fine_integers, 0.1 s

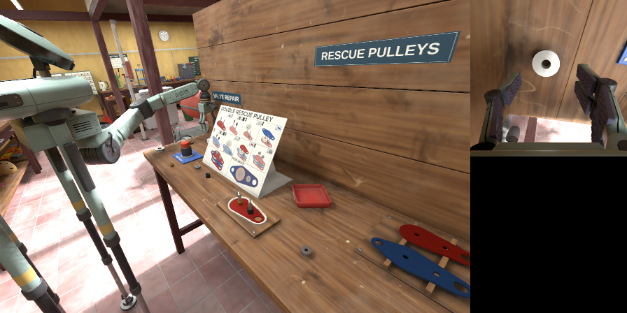R 821 -55 101, -1 0 -100, -99 12 1, 78. Base. Camera -69 -945 467, 71 56 -42, 59 -80 -8
82060,-5474,10069,20828,-23463,-57,7751,0,0,0

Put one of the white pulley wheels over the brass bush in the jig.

82610,-5349,6654,20881,-23522,36,7752,8,0,0
